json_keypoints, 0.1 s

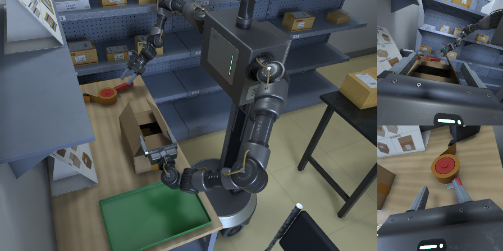R 432 -476 109, 77 23 -60, 22 -97 -8, 60. L 483 104 219, -6 -98 19, -100 6 0, 110. Base. Camera 807 937 1123, -36 -63 -68, -89 45 6
{"right": {"points": [339.6, -502.9, 180.4, 423.3, -437.1, 112.2, 440.8, -514.7, 105.5]}, "left": {"points": [489.9, 221.9, 195.8, 418.2, 108.0, 218.5, 547.8, 100.5, 218.8]}, "base": [0.0, 0.0, 0.000]}

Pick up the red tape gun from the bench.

{"right": {"points": [313.8, -548.1, 145.0, 406.7, -481.8, 90.6, 426.9, -559.1, 89.5]}, "left": {"points": [489.6, 222.8, 195.7, 418.1, 108.9, 218.5, 547.6, 101.5, 218.4]}, "base": [-0.1, 0.0, 0.000]}
